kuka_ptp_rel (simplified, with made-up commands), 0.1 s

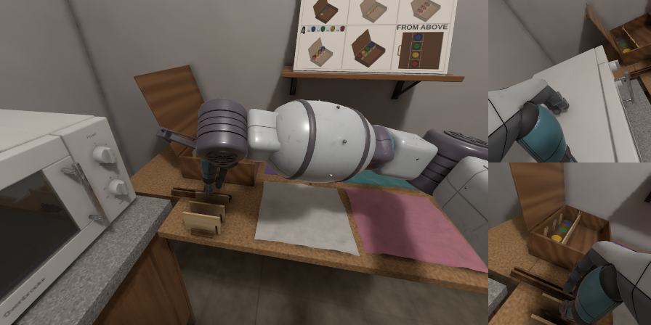R joints 117 37 -77 126 51 -99 108, 677 -16 997, 10 23 -97, 93 -38 1, 16, tips 22 40 153, 30 76 155, 6 76 154. L joints 45 89 31 128 94 -96 38, 495 427 1213, 0 0 -100, -100 0 0, 119, tips 21 14 152, 30 -130 154, 6 -130 154. Torso joints 355. Base. Head -12 31. Camera 247 -18 1327, 84 -17 -52, -20 -98 0

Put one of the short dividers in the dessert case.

R: PTP_REL {A1 0.07, A2 -0.34, A3 -0.24, A4 -0.15, A5 -0.05, A6 -0.37, A7 -0.06}
R: GRIP(16.2)
L: PTP_REL {A1 -0.01, A2 0.06, A3 -0.01, A4 0.02, A5 0.02, A6 0.04, A7 0.03}
